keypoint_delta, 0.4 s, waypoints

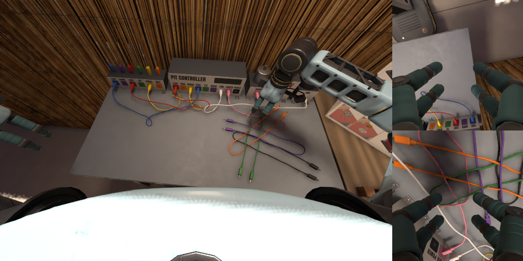R 256 457 331, 1 100 0, -60 1 -80, 41, tips 18 -28 131, 19 28 131, -19 28 131, -19 -29 131. L -416 329 149, 0 100 0, -95 0 30, 41, tips 18 28 131, 19 -28 131, -19 -28 131, -19 28 131. Base. Head 0 63. Camera 543, 0 89 45, 100 0 0

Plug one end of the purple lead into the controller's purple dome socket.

R415529481480501504518500494t500500500i500500500m500500500r500500500 L499500500497501502505501499t500500501i500499500m500500500r500500500
